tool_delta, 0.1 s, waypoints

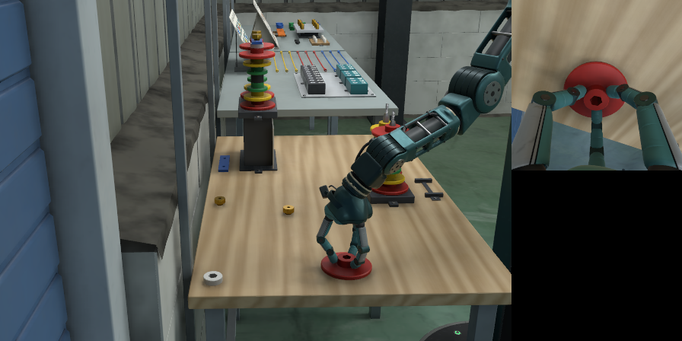R 190 623 1149, 1 100 0, 100 -1 -4, 36, tips 0 -27 153, 22 13 153, -23 13 152. Base. Camera 650, 0 35 94, 100 1 0

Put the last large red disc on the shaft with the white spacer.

R503499485501500501483t500514495i484491492m517490492 B500500500
